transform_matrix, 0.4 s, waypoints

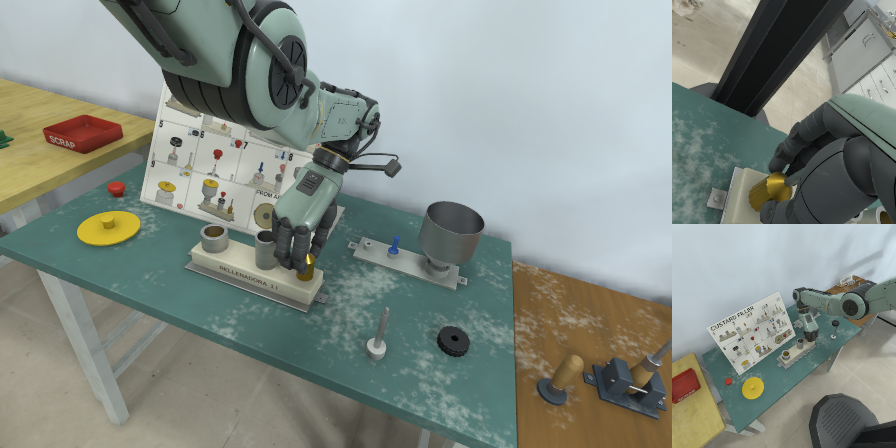R 541 -17 90, 0 1 -100, -97 25 0, 27, tips 19 30 149, 31 76 151, 8 76 150, -14 49 80. Camera 56 -210 545, 78 23 -58, 36 -93 11
matrix: -0.255 -0.967 0.000 0.541 -0.967 0.255 0.012 -0.017 -0.012 0.003 -1.000 0.090; gripper: 0.027; thumb: 0.019 0.030 0.149; index: 0.031 0.076 0.151; middle: 0.008 0.076 0.150; ring: -0.014 0.049 0.080

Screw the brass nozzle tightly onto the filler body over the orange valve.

matrix: -0.257 -0.966 0.001 0.541 -0.966 0.257 0.008 -0.017 -0.008 0.002 -1.000 0.091; gripper: 0.008; thumb: 0.022 0.055 0.142; index: 0.029 0.064 0.147; middle: 0.007 0.064 0.146; ring: -0.014 0.049 0.077
